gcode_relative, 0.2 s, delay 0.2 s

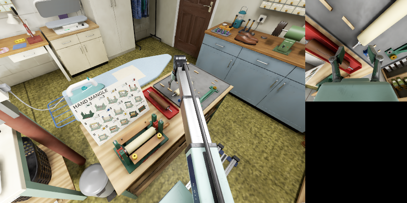R 598 669 103, 0 0 -100, 76 -65 0, 65. Base. Head 50 50. Camera 5 229 778, 41 49 -77, 77 -64 0

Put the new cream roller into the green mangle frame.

G91 G1 X28.4 Y-3.4 Z-2.5 A-0.1 B-0.1 C-14.4 S65.4
